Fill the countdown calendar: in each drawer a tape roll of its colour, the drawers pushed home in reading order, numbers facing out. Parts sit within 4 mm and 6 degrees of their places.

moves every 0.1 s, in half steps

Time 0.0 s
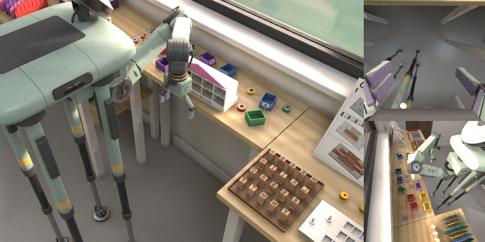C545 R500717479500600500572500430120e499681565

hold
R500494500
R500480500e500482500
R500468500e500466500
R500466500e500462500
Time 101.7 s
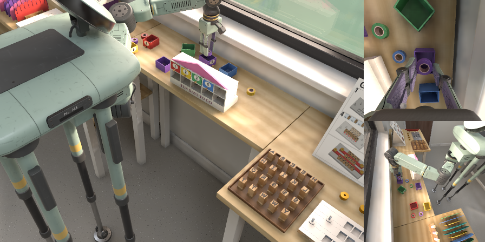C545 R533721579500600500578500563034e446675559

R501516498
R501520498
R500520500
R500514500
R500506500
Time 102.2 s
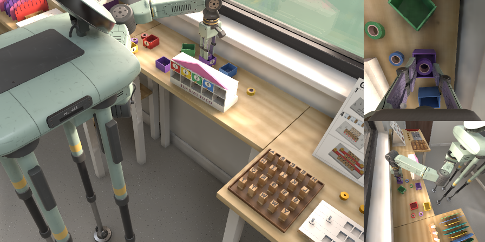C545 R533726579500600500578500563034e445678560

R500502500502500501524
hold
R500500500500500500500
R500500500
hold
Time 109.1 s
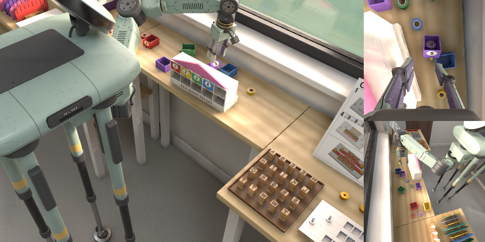C545 R539706546492599513583500555046e457664553

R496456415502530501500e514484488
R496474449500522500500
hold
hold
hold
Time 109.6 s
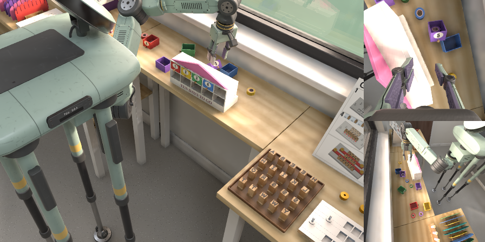C545 R539700535494599514590499543046e458662551

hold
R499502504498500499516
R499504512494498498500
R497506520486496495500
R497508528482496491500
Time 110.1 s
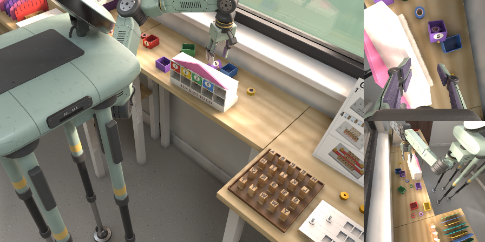C545 R538700537495599511590500544055e457664553

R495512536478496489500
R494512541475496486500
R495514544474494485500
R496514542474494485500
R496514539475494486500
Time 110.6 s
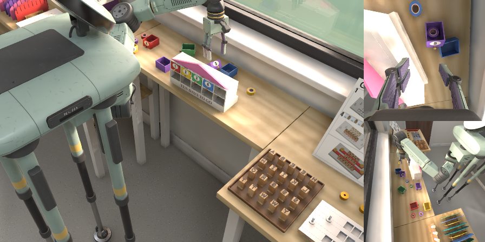C545 R537704548508599485588500548062e448677559

R494516541475494486500
R496522539475496486500
R495528536476496485500
R496534535476496485500
R496534532476498485500
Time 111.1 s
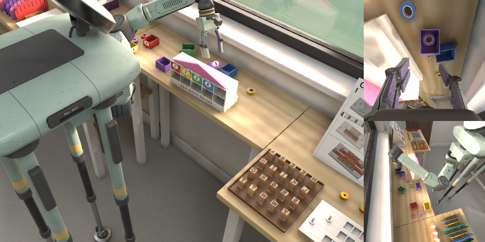C545 R536710558521591465586500552062e441691563

R497532530478498486500
R497528528481496488500
R497518518486498492500
R498510509492500494500
R500506503
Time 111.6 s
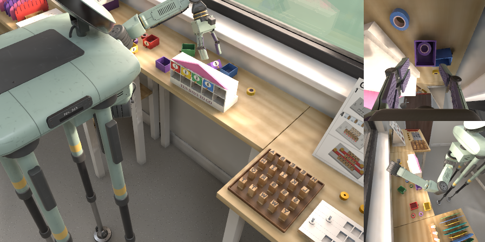C545 R535717565532580450585500553062e438703565

hold
hold
hold
R502506497
R506516492499498502500
R511526486
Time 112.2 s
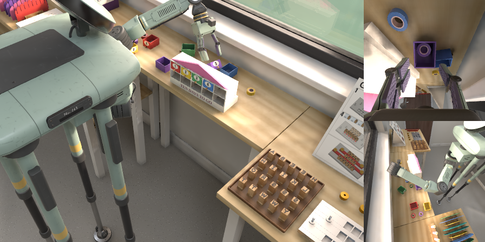C545 R536718564532581450584500554062e438704565

R513530482
R511526486
R506516489
R504506495
R501502498
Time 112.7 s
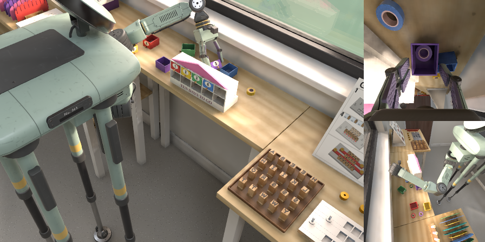C545 R538724561532580450584500554062e438707565

hold
R500500500500498500483
hold
hold
hold
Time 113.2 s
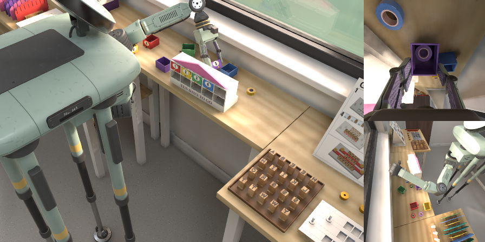C545 R538724561532580450584500555050e438707565

hold
hold
hold
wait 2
R500492500503502502500
R500482500508500506500
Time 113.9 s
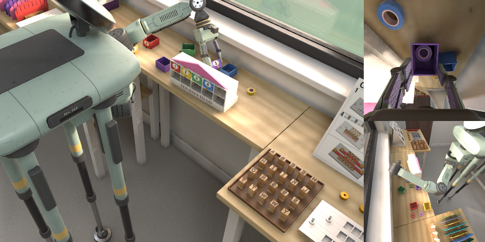C545 R538723561531582451584501554049e439706565

R502474501516500509500
R503472500522500514500
R503478500525500516500
R502486497525500516500
R502492497527500518500
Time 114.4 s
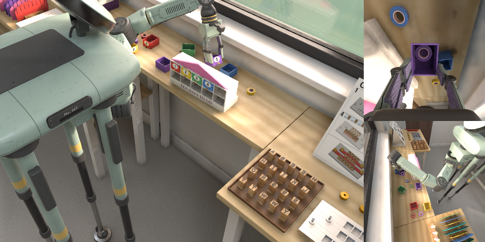C545 R539718560519594470584501555049e443693564

R502492497527500518500
R504492498527500518500
R504494498525500516500
R502494497525500516500
R502492497527500518500
